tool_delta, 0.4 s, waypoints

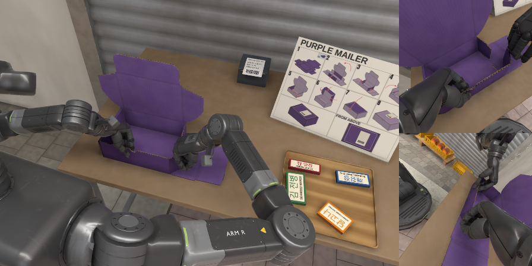R -35 807 604, -1 100 0, -95 -1 31, 0, tips 14 44 123, 21 53 126, 4 53 124, -12 50 121, -27 52 109. L -223 811 664, 23 94 -27, -41 -16 -90, 0, tips 16 -40 124, 22 -52 125, 5 -52 124, -12 -50 121, -28 -50 110. Base. Camera 1651, 0 74 68, 100 -1 0

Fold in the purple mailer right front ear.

R492502500500500500500t501504499i499497499m500500500r500501500l499501500 L498501507499499500500t503463479i497524487m500506497r500504498l500500500 B500500500
